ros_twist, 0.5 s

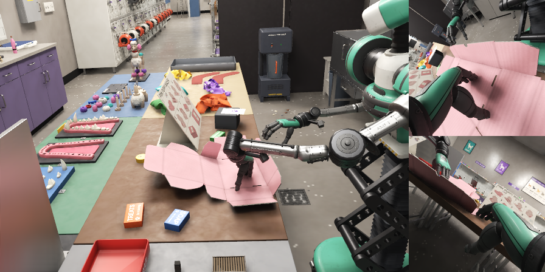R 409 -239 813, 57 24 -78, 75 22 62, 82, tips 15 -2 124, 21 95 125, 4 95 125, -13 96 122, -28 96 107. L 575 82 816, 12 -7 -99, 47 88 -1, 91, tips 16 5 124, 21 -100 126, 4 -101 125, -13 -102 122, -28 -101 104. Base. Camera 663 1177 1476, 4 -92 -40, -100 -2 -5

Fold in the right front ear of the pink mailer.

right_twist: {linear: {x: -0.009, y: 0.032, z: -0.003}, angular: {x: -0.04, y: -0.13, z: -0.23}}
right_gripper: {position: 0.081}
right_thumb: {thumb_x: 0.000, thumb_y: 0.000, thumb_z: 0.000}
right_index: {index_x: 0.000, index_y: 0.000, index_z: 0.000}
right_middle: {middle_x: 0.000, middle_y: 0.000, middle_z: 0.000}
right_ring: {ring_x: 0.000, ring_y: 0.000, ring_z: 0.000}
right_little: {little_x: 0.000, little_y: 0.000, little_z: 0.000}
left_twist: {linear: {x: 0.000, y: 0.000, z: 0.000}, angular: {x: 0.00, y: 0.00, z: 0.00}}
left_gripper: {position: 0.091}
left_thumb: {thumb_x: 0.000, thumb_y: 0.000, thumb_z: 0.000}
left_index: {index_x: -0.001, index_y: -0.005, index_z: -0.003}
left_middle: {middle_x: 0.000, middle_y: 0.000, middle_z: 0.000}
left_ring: {ring_x: 0.000, ring_y: 0.000, ring_z: 0.000}
left_little: {little_x: 0.000, little_y: 0.000, little_z: 0.000}
cmd_vel: {linear: {x: 0.000, y: 0.000}, angular: {z: 0.000}}
